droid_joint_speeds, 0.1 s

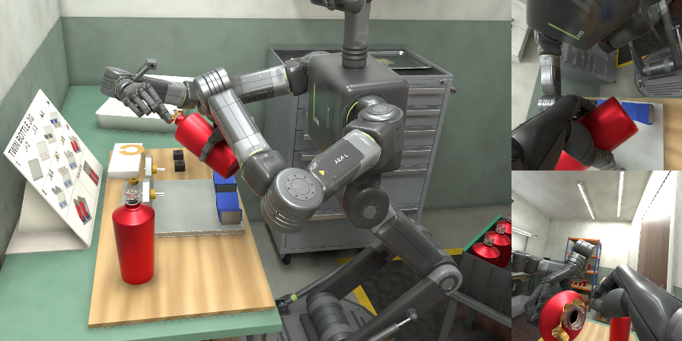R joints 76 11 -43 51 135 -91 -42, 497 26 296, -60 58 -55, 8 72 69, 0, tips 14 41 125, 16 53 126, 6 44 68, -10 41 61, -21 40 55. L joints 82 40 -57 113 111 -86 -70, 384 71 219, 33 -20 -92, 72 69 10, 70, tips 16 0 125, 21 -85 126, 4 -85 126, -12 -86 122, -27 -89 109. Torso joints 249. Base. Camera 554 1194 762, -21 -86 -46, -98 21 5

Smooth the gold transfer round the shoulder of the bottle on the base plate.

[-0.18, 0.06, 0.03, 0.14, 0.10, 0.18, -0.04, 1.00, 0.000, 0.000, 0.000, 0.000, 0.000, 0.000, 0.000, 0.000, 0.000, 0.000, 0.000, 0.000, 0.000, 0.000, 0.000, -0.03, 0.04, 0.03, 0.06, -0.04, 0.07, 0.02, 0.43, 0.000, 0.000, 0.000, 0.000, 0.000, 0.000, 0.000, 0.000, 0.000, 0.000, 0.000, 0.000, 0.000, 0.000, 0.000, -0.002, 0.000, 0.000, 0.00]
